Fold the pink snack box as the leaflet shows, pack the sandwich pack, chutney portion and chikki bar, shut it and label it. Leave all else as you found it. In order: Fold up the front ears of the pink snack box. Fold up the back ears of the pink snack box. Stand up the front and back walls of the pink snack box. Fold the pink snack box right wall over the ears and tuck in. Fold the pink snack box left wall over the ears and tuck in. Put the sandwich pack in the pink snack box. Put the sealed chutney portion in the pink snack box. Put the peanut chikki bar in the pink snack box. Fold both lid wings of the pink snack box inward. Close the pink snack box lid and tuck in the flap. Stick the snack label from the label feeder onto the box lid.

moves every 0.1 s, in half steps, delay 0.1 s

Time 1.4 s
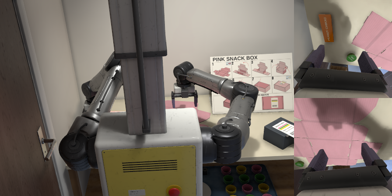C530 R530729629500600500600500497094e584689568 L425736615500600500600500497094e465641563

hold
R500498500 L500498500
R500494500e500492500 L500492500e500492500
R500486500e500486500 L500484500e500484500
R500478500e500478500 L500478500e500478500
R500472500e500472500 L500472500e500472500
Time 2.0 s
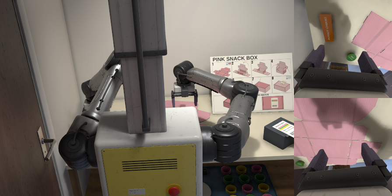C530 R530727629500600500600500497094e584686568 L425733615500600500600500497094e465638563

R500464500e500464500 L500466500e500464500
R500458500e500458500 L500458500e500460500
R500452500e500456500 L500452500e501456499
R500446500e500452500 L500446500e503452497
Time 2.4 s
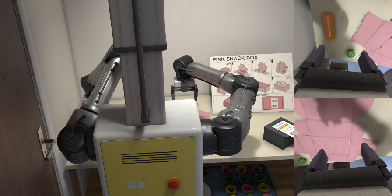C530 R530719629500600500600500497094e584678568 L425725615500600500600500497094e466630563

R500450500e500452500 L500450500e501454499
R500458500e500458500 L500458500e499458501
R500458500e500458500 L500460500e499458501
R500456500e500456500 L500458500e499458501
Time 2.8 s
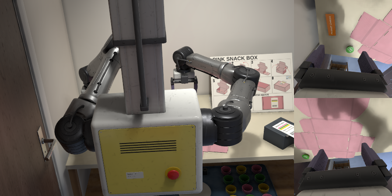C530 R530708629500600500600500497094e584668568 L425715615500600500600500497094e466620562

R500456500e500456500 L500456500e500458500
R500458500e500458500 L500456500e500458500
R500460500e500458500 L500458500e500458500
R500458500e500458500 L500458500e500458500
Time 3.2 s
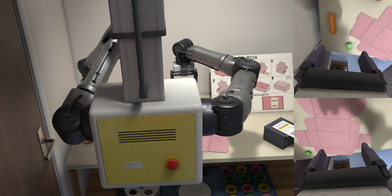C530 R530699629500600500600500497094e584659568 L425706615500600500600500497094e466611562

R500458500e500458500 L500460500e499460501
R500460500e500460500 L500460500e499460501
R500462500e500460500 L500462500e499460501
R500458500e500458500 L500458500e500458500
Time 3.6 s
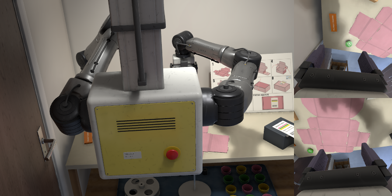C530 R530690629500600500600500497094e584650568 L425697615500600500600500497094e466602562

R500456500e500456500 L500456500e500458500
R500458500e500458500 L500458500e500458500
R500460500e500460500 L500460500e500460500
R500460500e500462500 L500462500e500460500
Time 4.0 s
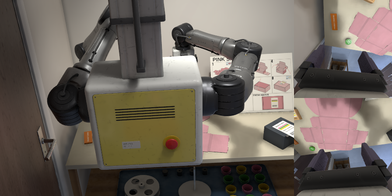C530 R530681629500600500600500497094e584641568 L425688615500600500600500497094e466593562

R500460500e500460500 L500460500e500460500
R500462500e500460500 L500460500e500460500
R500458500e500458500 L500458500e500460500
R500458500e500460500 L500458500e500460500
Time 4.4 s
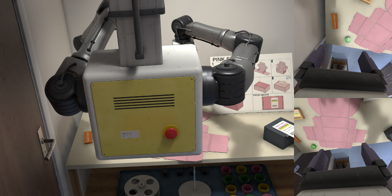C530 R530673629500600500600500497094e584632568 L425679615500600500600500497094e466585562

R500460500e500460500 L500460500e500460500
R500460500e500460500 L500460500e500460500
R500460500e500460500 L500462500e499460501
R500460500e500460500 L500460500e499460501
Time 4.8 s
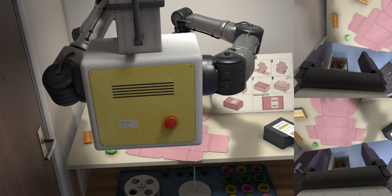C530 R530664629500600500600500497094e584624568 L425671615500600500600500497094e466576562

R500460500e500460500 L500460500e500460500
R500460500e500460500 L500460500e500460500
R500458500e500458500 L500458500e500460500
R500462500e500460500 L500462500e500460500
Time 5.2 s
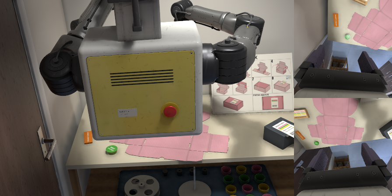C530 R530655629500600500600500497094e584615568 L425662615500600500600500497094e466567562

R500460500e500460500 L500460500e500460500
R500460500e500460500 L500460500e500460500
R500460500e500460500 L500460500e500460500
R500462500e500462500 L500462500e500462500
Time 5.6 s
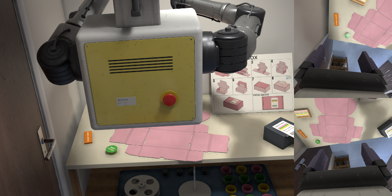C530 R530647629500600500600500497094e584606568 L425653615500600500600500497094e466559562

R500464500e500464500 L500464500e499464501
R500468500e500466500 L500468500e500466503
R500476500e500470500 L500476500e499470504
R500484500e500480500 L500484500e497478503
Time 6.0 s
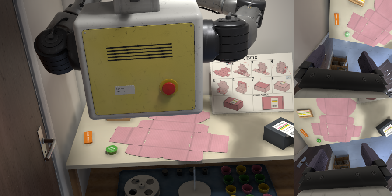C530 R530639629500600500600500497094e584599568 L425646615500600500600500497094e466551563

Re500490500 L500492500
hold
R500498500
hold
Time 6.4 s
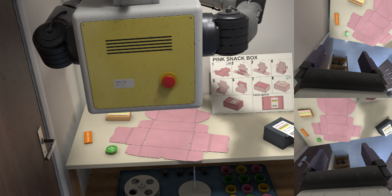C530 R530638629500600500600500497094e584598568 L425645615500600500600500497094e465550563

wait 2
B500500495
B500500481
B500500463
B500500449
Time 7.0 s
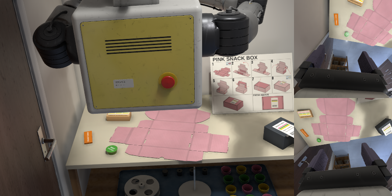C530 R535638627500600500600500494094e589598562 L430645617500600500600500494094e470550564

B500500444
B500500449
B500500463
B500500482
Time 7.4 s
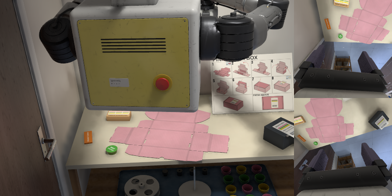C530 R559638618500600500598500479094e601598547 L453645625500600500598500479094e484550566

hold
hold
hold
hold
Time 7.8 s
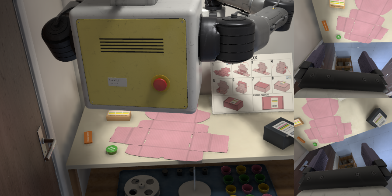C530 R561638617500600500597500477094e602598546 L455645625500600500597500477094e484550566

R500500500
R497502500
R492506500500502506500
R482510499500506511500
R473516500502512515500
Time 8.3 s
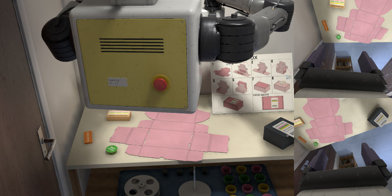C530 R559639617496600500597504475094e602599546 L455645625500600500597500477094e484550566

R462520500502516521500e501516496
R452524499500518527500e500516497
R443526497499522534500e501524496
R433528496496528540500e501532493
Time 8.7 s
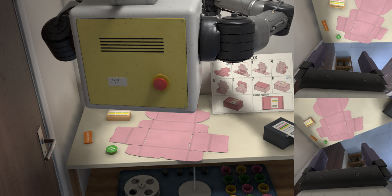C530 R549644617477597502590522462094e601604545 L455645625500600500597500477094e484550566

R426524494493534546500e500538492
R419520496489540550500e500542489
R416516493482544554500e498546487
R416508493477550560500e499548486
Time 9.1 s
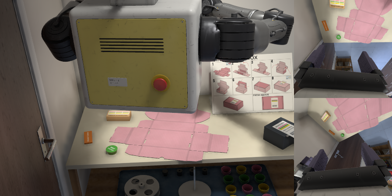C530 R533649615446584506563545437094e601612544 L455645625500600500597500477094e484550566

R419500496471554563500e499550483
R426494500463556567500e498556479
R434488504455560573500e498558476
R445484509446562576500e496560472
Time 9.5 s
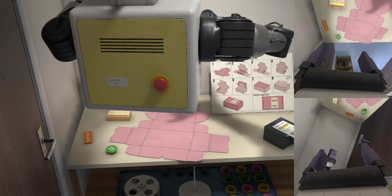C530 R516648615416552517507542409094e601623540 L455645625500600500597500477094e484550566

R462484514439564577500e496560469
R477486519432564582500e494562465
R495494523425562584500e494562462
R514506526420562587500e493562461
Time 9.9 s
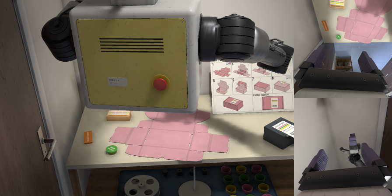C530 R511645619411514543455483412094e599635533 L455645625500600500597500477094e484550566

R529520527416562588500
R543540524416562588500
R554558518414562590500
R561578507414562590500
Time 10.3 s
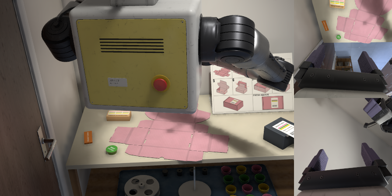C530 R520653624435500576463412469094e598647523 L455645625500600500597500477094e484550566

R565596495417564587500e488552448
R563612479417564584500e490546449
R562622462420566581500e489542447
R556628443422566575500e488540445
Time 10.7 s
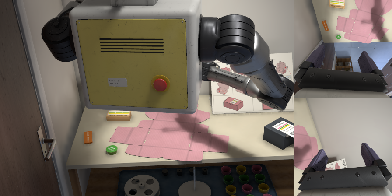C530 R533676620470524592525409532094e596658512 L455645625500600500597500477094e484550566

R547630426425566569500e488538445
R539628411429568562500e488534448
R530620400431566554500e488530451
R523610390432564547500e490526452
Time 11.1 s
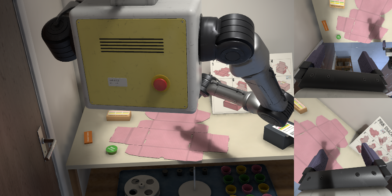C530 R542702602493562578579456542094e593665501 L455645625500600500597500477094e484550566

R514598385436562539500e490524455
R508584382440558532500e490520455
R502570382444552525500e490516458
R500556388450548519500e491514462
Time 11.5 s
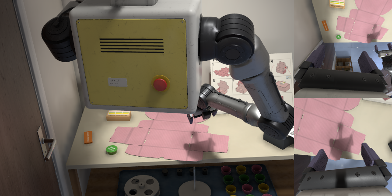C530 R544721577501589545599492514094e591669491 L455645625500600500597500477094e484550566

R496544398454542515500e493512466
R495534405458538510500e493510472
R495526417463532507500e493508475
R496518431470526505500e496506478
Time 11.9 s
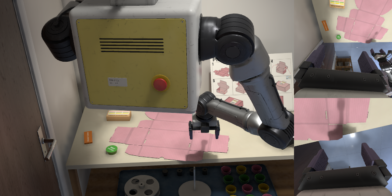C530 R543729557501599515599501486094e590671484 L455645625500600500597500477094e484550566

R496512445475520504500
R497508459482514502500
R498504473489508500500
R499502486494504500500
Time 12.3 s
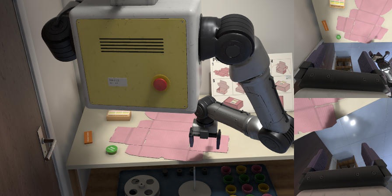C530 R542731547500600501597500475094e589672481 L455645625500600500597500477094e484550566

hold
R500500500
hold
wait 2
L496504504501500501500
